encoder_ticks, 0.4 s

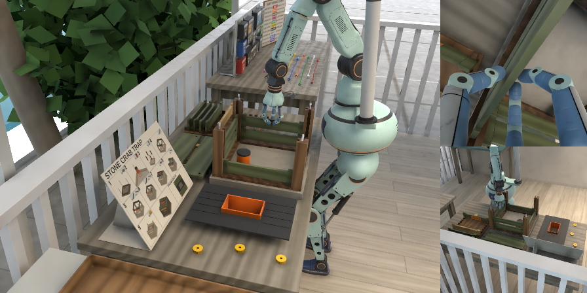R joints -29 22 131 -16 23 -45, 300 165 165, 0 -5 -100, 1 100 -5, 16, tips 0 -21 147, 12 8 144, -10 8 146. Torso joints 287. Base. Camera 74 1900 951, 23 -85 -47, -96 -27 3
1716,2298,3541,1864,2308,1531,16,0,-21,147,12,8,144,-10,8,146,287,0,0,2048

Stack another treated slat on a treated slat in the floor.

1716,2298,3541,1865,2308,1530,23,0,-20,147,17,10,147,-16,11,147,287,0,0,2048
